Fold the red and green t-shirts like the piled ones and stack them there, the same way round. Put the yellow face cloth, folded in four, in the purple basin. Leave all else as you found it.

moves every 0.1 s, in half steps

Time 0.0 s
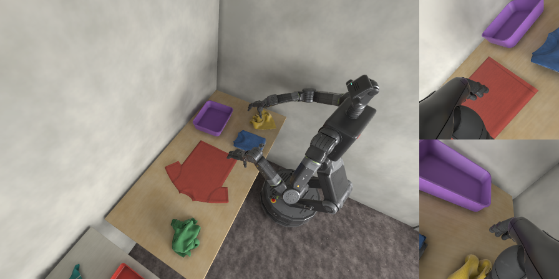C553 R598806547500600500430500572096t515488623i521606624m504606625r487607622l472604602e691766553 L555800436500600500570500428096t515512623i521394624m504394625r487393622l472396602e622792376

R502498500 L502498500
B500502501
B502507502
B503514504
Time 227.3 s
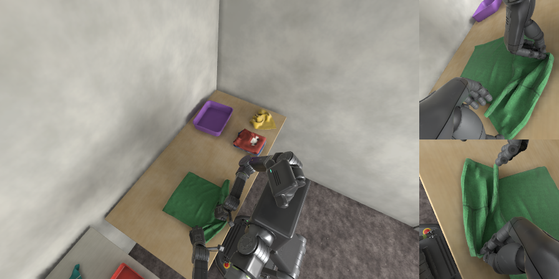C553 R531834354537593500407537501000t513547623i521552626m503545624r487547621l472549609e569795425 L494822325499600506519506402060t515491624i521416625m504415625r487415621l472414609e499741229

L472490556e458526540
L474492556496496500500e458526542
L474492556496496500500
L478494554
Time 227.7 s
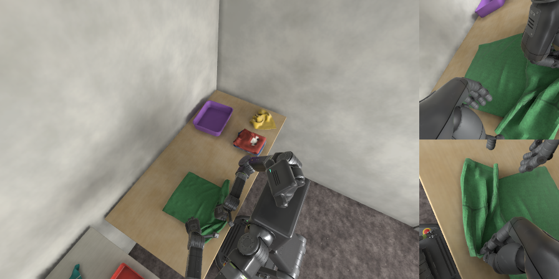C553 R530834355537593500407537501000t513547623i521552626m503545624r487547621l472549609e569795425 L488821336500600503522503402060t515491624i521416625m504415625r487415621l472413609e491747238

L476494554498496500500
L478496554496496500500
L482496556496496500500
L482498558498496500500
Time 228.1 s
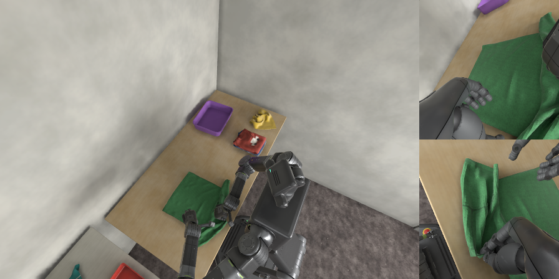C553 R530834354537593500407537501000t513547623i521552626m503545624r487547621l472549609e569795425 L484820348500600500524500403060t515491624i521416625m504415625r487415621l472413609e484752248

L486500558498496500500
L490504558498496500500
L494508558500496500500
L496512558
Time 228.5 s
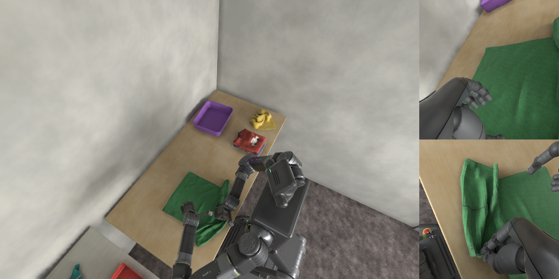C553 R530834355537593500407537501000t513547623i521552626m503545624r487547621l472549609e569795425 L481821360501600499527499404060t515491624i521416625m504415625r487415621l472413609e479758260

L498514556500496502500
L498514556e488520554
L498518554500496500500e490518552
L498520554e494522552
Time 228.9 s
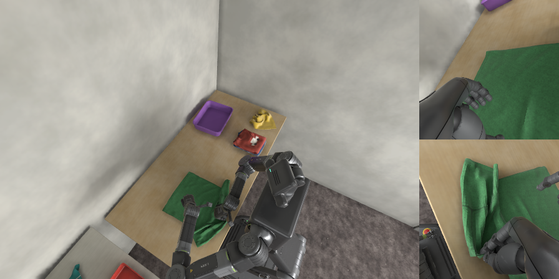C553 R530834355537593500407537501000t513547623i521552626m503545624r487547621l472549609e569795425 L480825372501600499529499404060t515491624i521416625m504415625r487415621l472413609e476763273

L502522552502496500500e498526550
L502526548502494502500
L502532540500494502500
L504542526
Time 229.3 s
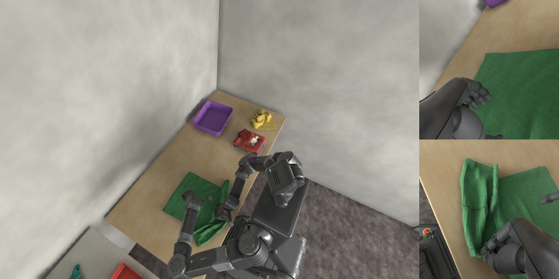C553 R530834355537593500407537501000t513547623i521552626m503545624r487547621l472549609e569795425 L481831382500600499533499406060t515491624i521416625m504415625r487415621l472413609e477768283

L504548512
L504532502
L502510500
hold
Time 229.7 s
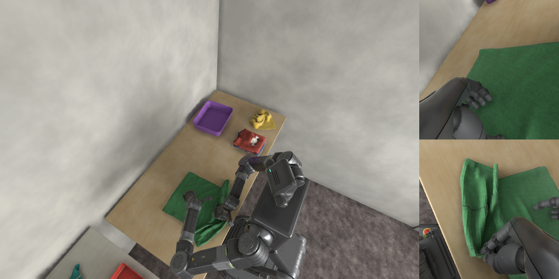C553 R530834355537593500407537501000t513547623i521552626m503545624r487547621l472549609e569795425 L481838384500600500533500406060t515491624i521416625m504415625r487415621l472413609e478772285

L502498500
hold
hold
hold
L502498500
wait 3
L502500500
hold
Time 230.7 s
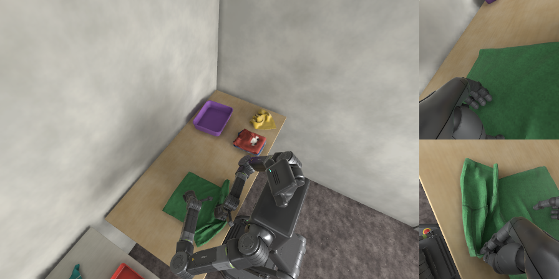C553 R530834355537593500407537501000t513547623i521552626m503545624r487547621l472549609e569795425 L481838384500600500533500406060t515491624i521416625m504415625r487415621l472413609e479772285

L502502500
hold
L502502502
hold
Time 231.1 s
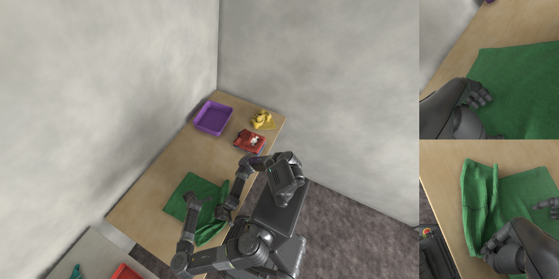C553 R530834355537593500407537501000t513547623i521552626m503545624r487547621l472549609e569795425 L481839384500600500533500406060t515491624i521416625m504415625r487415621l472413609e479773285

L502500500
L502500500
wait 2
L498500502
L492500506m500501500
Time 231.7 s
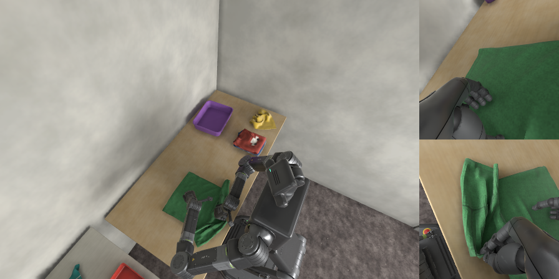C553 R530834355537593500407537501000t513547623i521552626m503545624r487547621l472549609e569795425 L481839384500600500533500406060t515491624i521416625m504416625r487415621l472413609e479773285

L488500508
L486500510
L486500510
L486500508
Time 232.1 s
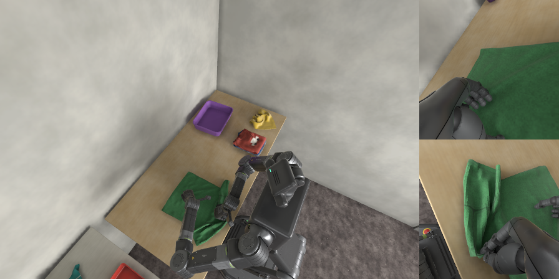C553 R530834355537593500407537501000t513547623i521552626m503545624r487547621l472549609e569795425 L478839385500600500533500406060t515491624i521416625m504417625r487415621l472413609e478772286

L486500508m499499501
L486500510m499498501
L486500510i499500501
L486502508
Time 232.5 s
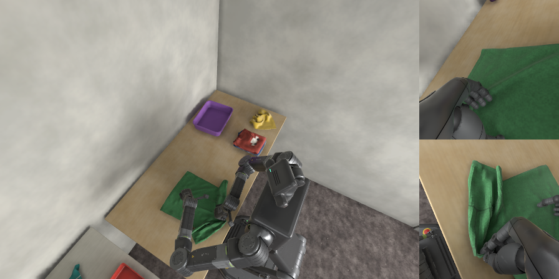C553 R530834355537593500407537501000t513547623i521552626m503545624r487547621l472549609e569795425 L475839387500600500533500406060t515491624i521416625m504417625r487415621l472413609e478772288

L486502508
L486502508
L486502508m500498500
L484502508i500498499
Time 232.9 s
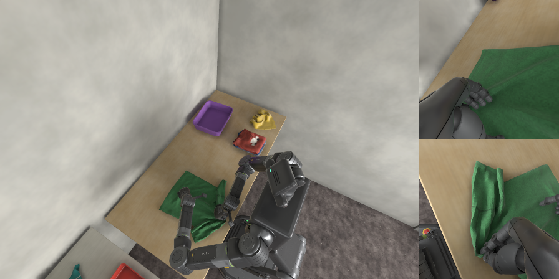C553 R530834355537593500407537501000t513547623i521552626m503545624r487547621l472549609e569795425 L472839389500600500533500406059t515491624i520417626m504416625r487415621l472413609e477771290

L484502510m500497500
L486500510
L486500508m500497501
L484500508i501498500
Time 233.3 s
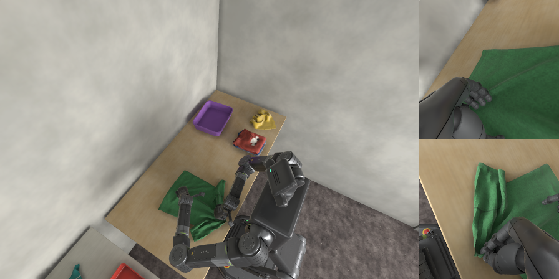C553 R530834355537593500407537501000t513547623i521552626m503545624r487547621l472549609e569795425 L469839391500600500533500406060t515491624i521416625m504416625r487415621l472413609e477770292

L488500508
hold
Li500500501
Lm500496500
hold
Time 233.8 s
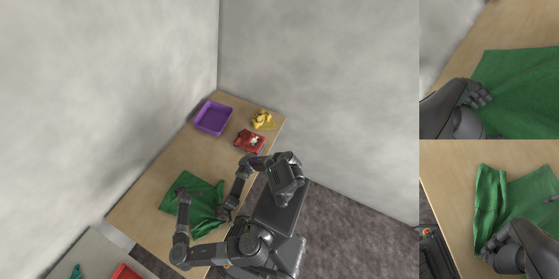C553 R530834355537593500407537501000t513547623i521552626m503545624r487547621l472549609e569795425 L467839392500600500533500406061t515491624i521416626m504416625r487415621l472413609e477770293

R500500498
R494500492 Li500500499
R492500486
R490500484 Li499499499
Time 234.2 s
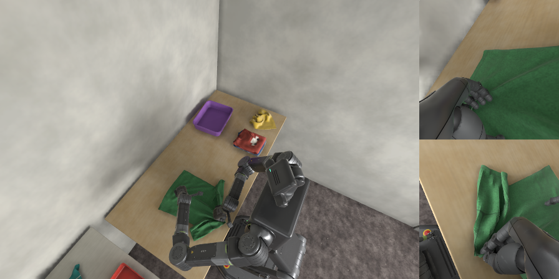C553 R529835353537593500407537501000t513547623i521552626m503545624r487547621l472549609e568795423 L467839392500600500533500406061t515491624i521416625m504414625r487415621l472413609e477770293

R490502486 Lm500499501
R490502486 Lm500500501
R492500490
hold
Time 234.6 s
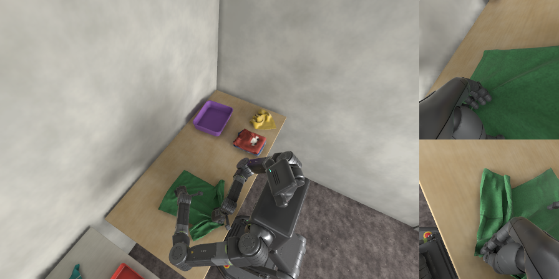C553 R527835350537593500407537501000t513547623i521552626m503545624r487547621l472549609e566796420 L467839392500600500533500406061t515491624i520415625m504414626r487415621l472413609e477770293

Lm499500500
R502498500 Li501500500m499501500
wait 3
Li500500501
Rt506525487i498482492m502495497r500501500l500501500
R504498500t504510494i499493496m501504499r499508501l499506501
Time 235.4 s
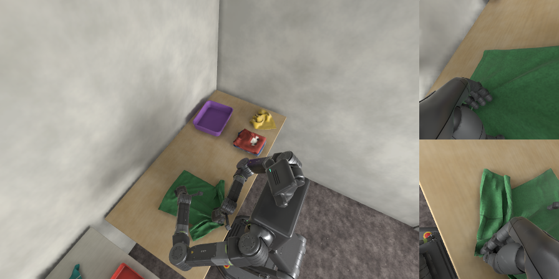C553 R527835350537593500407537501000t513547623i521552626m504545624r487548621l472550609e566796420 L467839392500600500533500406061t515491624i521416626m504415625r487415621l472413609e477770293

R504496498t502487501i500508500m499516501r499520502l499514501 Lm500501500
R504496498t503483501i501517499m499519501r499519500l500521500
R504496498t502475502i499517499r501514500l501516500
R504496500t500480501i499514498m501513501r501507499l501508499
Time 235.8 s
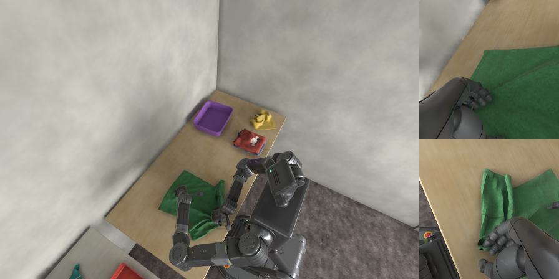C553 R527835350537593500407537501022t516529624i521568625m503564625r487568622l472570610e566796420 L467839392500600500533500406060t515491624i521416626m504416625r487415621l472413609e477770293

R504496500t499491501i499505500l501503499e496496502
R504496498i500500501e496496502 Li499500499
Rl500502500
Rt500501500i500498500
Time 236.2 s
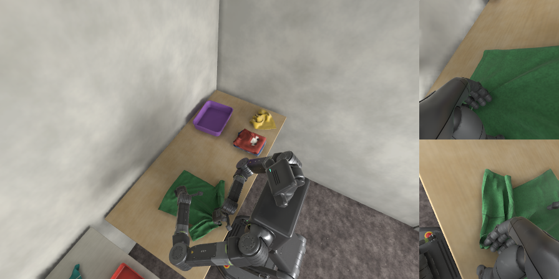C553 R528834349537593500407537501031t515524624i521570625m504569625r487570622l472572609e565795420 L467839392500600500533500406060t515491624i520416625m504416625r487415621l472413609e477770293

R502498500
Li500499500
hold
R502488502 Li501499500
R502466506
R502448510 Li501500501
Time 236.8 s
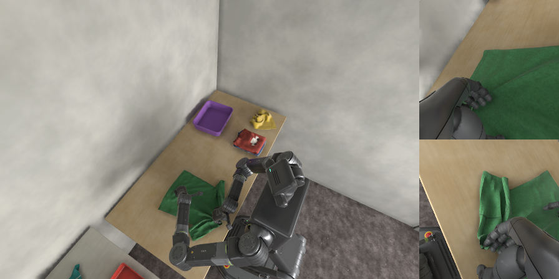C553 R528830350537593500407537501031t515524624i521570625m504569625r487570622l472572609e565795420 L467839392500600500533500406060t515491624i521416625m504416625r487415621l472413609e477770293

R502440518498502502500e478474520
R506448528498502504500e476462538
R510460544500500506500
R512472552500500508500
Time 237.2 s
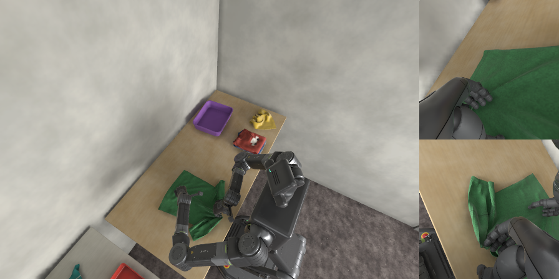C553 R529820357534594499406534501031t515524624i521570625m504569625r487570622l472572609e562789427 L467839392500600500533500406060t515491624i521416626m504416625r487415621l472413609e477770293

R514478558500500510500
R514484558500500508500
R514486560500500508500
R514486558500500508500
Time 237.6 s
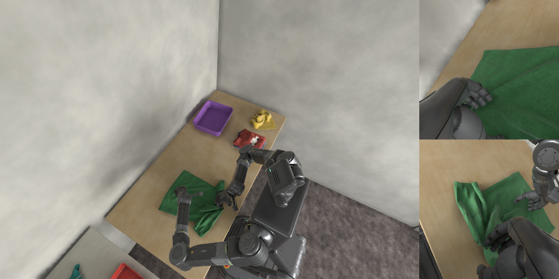C553 R531817369527596499404527501031t515524624i521570625m504569625r487570622l472572609e570786439 L467839392500600500533500406060t515491624i521416626m504416625r487415621l472413609e477770293

R514488560502500506500 Li500499499m500499500
R514490560500500506500e550470554
R512492558500500508500
R512494560500500508500
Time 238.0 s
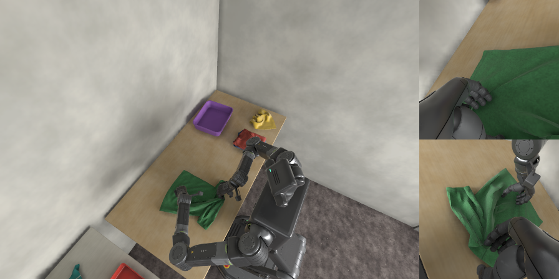C553 R534815382522598499402522501031t515524624i521570625m504569625r487570622l472572609e581780450 L467839392500600500533500406060t515491624i521416625m504416625r487415621l472413609e477770293

R510498560500500510500e574478542
R510500560500500510500e578478536
R508502560500500512500
R506504560500500512500i500499500
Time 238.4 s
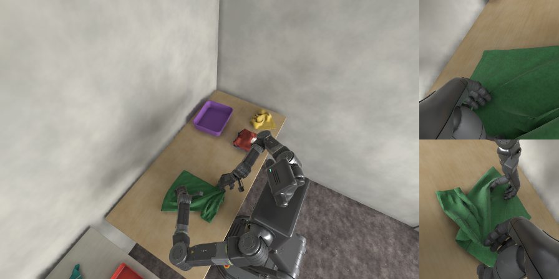C553 R535815395514599499401514501031t515524624i521570625m504569625r487570622l472572609e598774458 L467839392500600500533500406061t515491624i521415625m504416625r487415621l472413609e477770293

R506506560500500512500 Li500500501
R504508560500500512500
R502510560500500512500
R502512558500500510500
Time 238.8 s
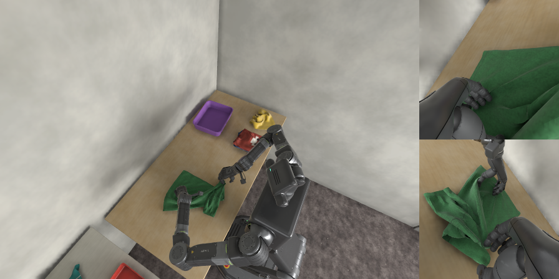C553 R536818408505600499400505501031t515524624i521570626m504569625r487570622l472572609e614766463 L467839392500600500533500406060t515491624i521416626m504415625r487415621l472413609e477770293

R502514556500500510500i500498500
R500512548500500510500i500499500
R500506524
Ri500501500
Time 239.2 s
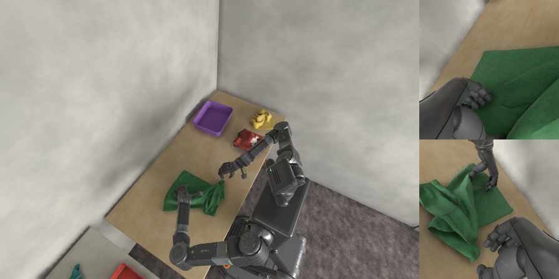C553 R536820417500600499400500501030t515524624i521569625m504569625r487570622l472572609e623760464 L467839392500600500533500406060t515491624i521416626m504415625r487415621l472413609e477770293

Lm500500501
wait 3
R498498498 Li500500499
R498498496
Lm500500499
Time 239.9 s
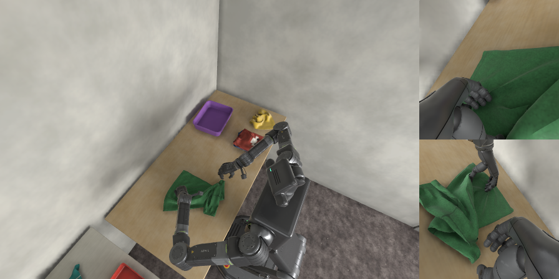C553 R536820416500600499400500501031t515524624i521569625m504569625r487570622l472572609e622760464 L467839392500600500533500406060t515491624i521416625m504416626r487415621l472413609e477770293

hold
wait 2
Li500500501m500500501
L500494498
L500486498
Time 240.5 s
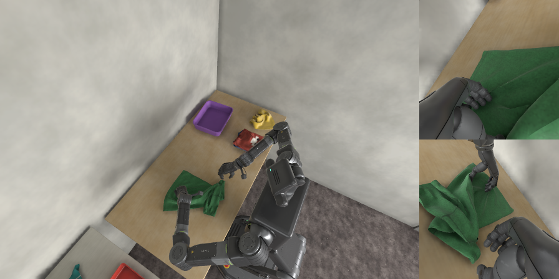C553 R536820416500600499400500501031t515524624i521569625m504569625r487570622l472572609e622760464 L467839392500600499533499406060t515491624i521416626m504416626r487415621l472413609e477770293

L500480498
L500474500
L500472500
L500472498
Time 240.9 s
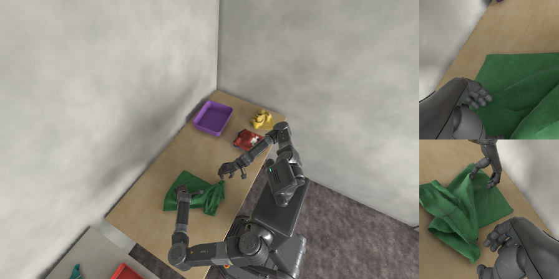C553 R536820416500600499400500501031t515524624i521569625m504569625r487570622l472572609e622760464 L467834392500600500533500406060t515491624i521416626m504416626r487415621l472413609e476768292

L500478498
L500488498
hold
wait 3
L500498498
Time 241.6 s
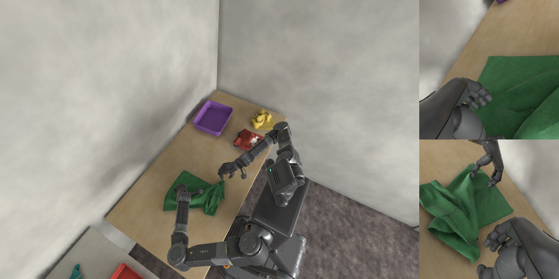C553 R536820416500600499400500501031t515524624i521569625m504569625r487570622l472572609e622760464 L467832392500600500533500406060t515491624i521416626m504416626r487415621l472413609e475767292

L498498496
hold
hold
hold
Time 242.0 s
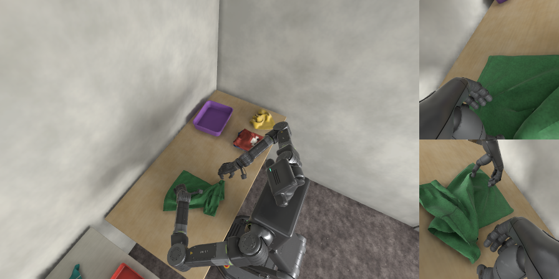C553 R536820416500600499400500501031t515524624i521569625m504569625r487570622l472572609e622760464 L467832392500600500533500406060t515491624i521416626m504416626r487415621l472413609e475767292

R508496514502500502500 L502474500500494500500t500495500i500503500m500505500r500505500l500505500
R516494530 L504452502500486500500t500490500i500509500m500510500r500510500l500506500
R522492538 L512444502502482500500t500496500i500501499m500501499r500505500
R520492536 L522454502502480500500t501486499i500506499m500503499r500505500l500505500
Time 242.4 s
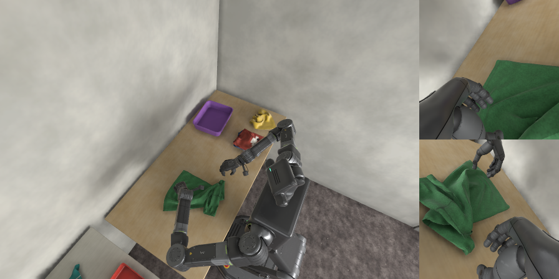C553 R539819423499600500400499501031t515524624i521569625m504569625r487570622l472572609e628755465 L469823392500600500543500410048t515484624i521421625m504421625r487423622l472419609e475765291

R514492530 L538468500500482500500t500498500i500504500m500504500r500503500l500505500
R508492524 L550478498500484500500t500497500i500505500m500505500e502504510
R506494518 L554484494500486500500i500504500m500504500r500502500
R504496516 L554486494500488500500t500490498i500505499
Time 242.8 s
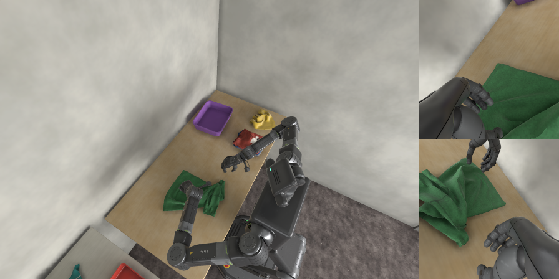C553 R541818428500600500400500501031t515524624i521569625m504569625r487570622l472572609e632750465 L479818392500600501553500415039t515480624i521426625m504426625r487426622l472424609e475766292

R504496516 L558488494500488500500t499500500i500501500
R504496516 L556490494498490500500t500495500i500502500m500502500
R504496514 L556492494498490500500t500505501i500499501m500501500
R502498512 L556494494500488500500
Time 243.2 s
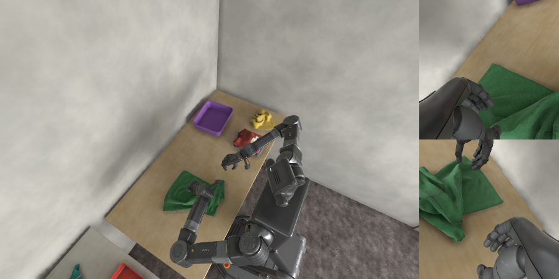C553 R542817431499600500400499501031t515524624i521569625m504569625r487570622l472572609e634747464 L491816390500600500560500420034t515477624i521428625m504427625r487426622l472424609e477770296

R502498514 L558496494500488500500i500499500m500499500
R502498514 L556500492500488500500e512518526
R500498514 L556506494500490500500e512518526
R500498512 L556514494500492498500
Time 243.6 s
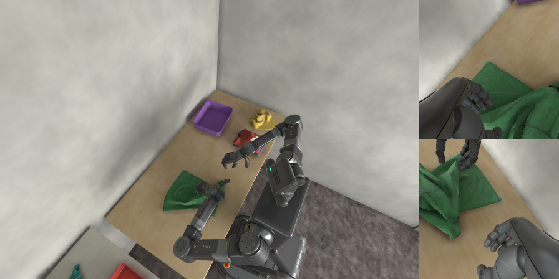C553 R542818435499600500400499501031t515524624i521569625m504569625r487570622l472572609e635745464 L503817389500600501567501425038t515479624i521427625m504426625r487426622l472424609e480775301

R500498510 L554518494498494498500
R500498512 L554520494498494500500
R500498512 L552522494500492500500
R500498510 L548528494500490500500
